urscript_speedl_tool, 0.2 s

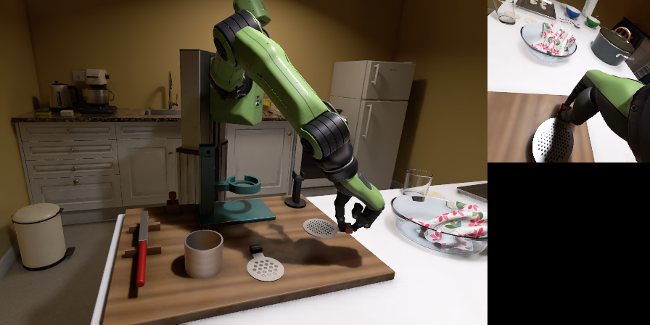R 242 294 537, -7 98 19, 98 10 -15, 6, tips 14 30 124, 16 56 125, 7 45 63, -10 43 56. Base. Camera 383, 1 29 96, 100 -4 0

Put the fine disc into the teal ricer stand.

speedl(in_tool([0.033, -0.042, -0.039, 0.06, -0.07, -0.73]), a=5)
rq_move(255)
set_thumb([0.000, 0.000, 0.000])
set_index([0.000, 0.000, 0.000])
set_middle([0.000, 0.000, 0.000])
set_ring([0.000, 0.000, 0.000])
set_base([0.000, 0.000, 0.00])
